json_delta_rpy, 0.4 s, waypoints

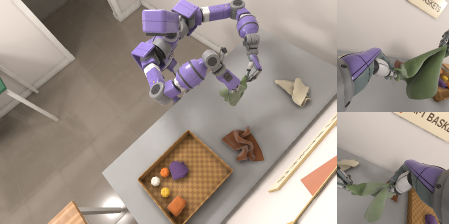R 584 -102 366, 4 19 -98, 98 -17 1, 2, tips 14 36 125, 20 53 125, 4 53 127, -13 47 122. L 588 49 247, -8 -80 -59, -99 10 -1, 0, tips 14 -41 126, 19 -54 127, 4 -53 127, -12 -47 122. Base. Camera 817 -632 1311, -40 22 -89, 76 62 -19

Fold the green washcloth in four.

{"right": {"position": {"x": -2.9, "y": -25.5, "z": -43.5}, "rotation": {"roll": 10.8, "pitch": -1.4, "yaw": 0.9}, "grip": 0.00, "thumb": {"thumb_x": 3.4, "thumb_y": 19.7, "thumb_z": -7.1}, "index": {"index_x": -0.4, "index_y": -10.8, "index_z": -4.4}, "middle": {"middle_x": 0.6, "middle_y": -8.1, "middle_z": -3.9}, "ring": {"ring_x": 0.0, "ring_y": 0.4, "ring_z": 0.0}}, "left": {"position": {"x": -1.6, "y": 7.6, "z": 62.5}, "rotation": {"roll": 14.0, "pitch": -1.6, "yaw": -2.6}, "thumb": {"thumb_x": 4.1, "thumb_y": -29.8, "thumb_z": -11.4}, "index": {"index_x": 0.1, "index_y": 16.7, "index_z": -6.6}, "middle": {"middle_x": 0.6, "middle_y": 10.2, "middle_z": -5.2}, "ring": {"ring_x": 0.0, "ring_y": -0.2, "ring_z": 0.0}}, "base": {"forward": -0.1, "left": -0.1, "turn_left": 0.0}}
